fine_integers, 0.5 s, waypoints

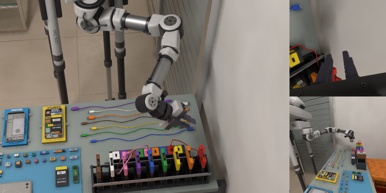R 796 247 206, 19 76 -62, -1 64 77, 23. Base. Camera 1721 -283 1624, -60 22 -77, 31 95 3
79604,24681,20634,1000,26794,12647,2266,0,0,0

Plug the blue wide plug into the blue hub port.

73757,26014,13239,13502,27736,14902,2266,-1,-4,1
